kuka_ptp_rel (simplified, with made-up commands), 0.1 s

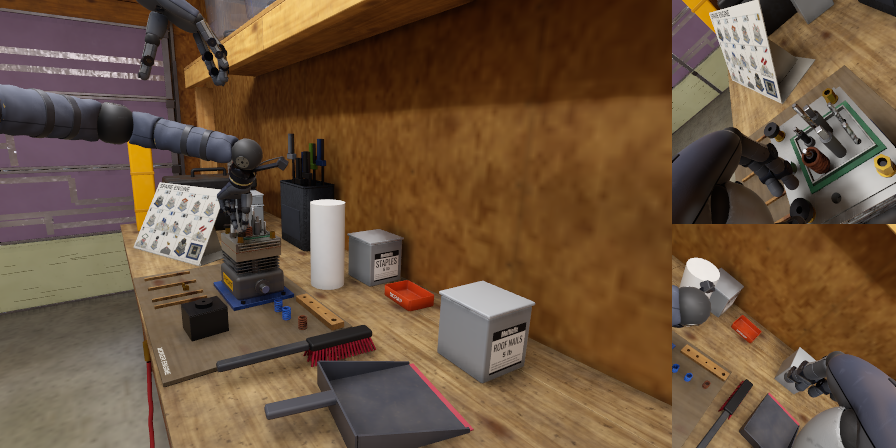R joints 126 8 -83 97 -90 97 -91, 435 73 573, 0 0 -100, 100 0 0, 96, tips 15 -12 123, 21 106 124, 4 106 125, -13 107 122, -28 104 102. L joints 85 38 -99 72 60 -100 127, 614 360 236, 0 0 -100, 3 -100 0, 24, tips 15 -28 124, 24 -65 125, 6 -69 125, -10 -43 57, -22 -41 52. Torso joints 888. Base. Camera 290 -642 482, 52 82 -23, 85 -53 1

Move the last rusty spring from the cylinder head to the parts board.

R: PTP_REL {A1 -0.03, A2 -0.01, A3 -0.02, A4 -0.06, A5 -0.02, A6 -0.02, A7 -0.05}
L: PTP_REL {A1 0.35, A2 -0.42, A3 0.18, A4 -2.47, A5 -0.19, A6 0.61, A7 -2.10}
L: GRIP(28.5)
L: SET_ring({ring_x 0.1, ring_y 0.7, ring_z 4.0})
L: SET_little({little_x 0.9, little_y 1.4, little_z 3.9})
